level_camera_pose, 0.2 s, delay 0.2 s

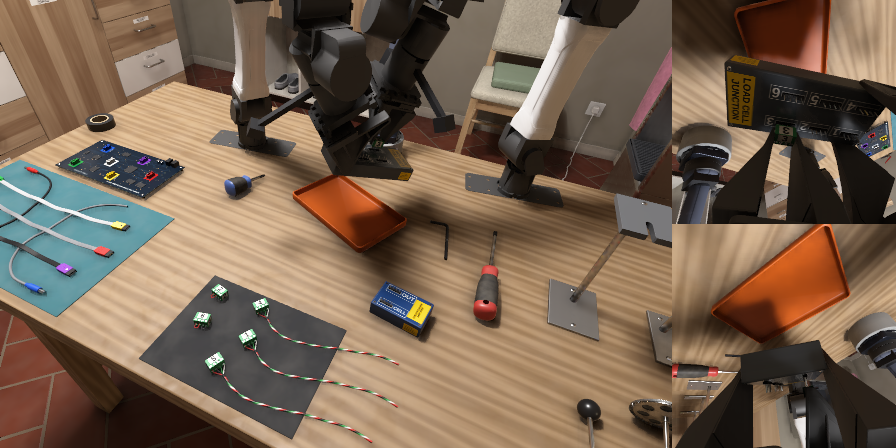R 19 346 556, 44 88 20, -31 -7 95, 70. L 88 332 599, -36 92 15, -90 -30 -32, 19. Camera 481, 3 67 75, 100 -5 0
R505587389544588520469493595070 L522583400464592515410470468019

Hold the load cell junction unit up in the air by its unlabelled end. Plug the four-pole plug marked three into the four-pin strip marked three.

R505587389543588521469493595060 L522584400465592515410471468009
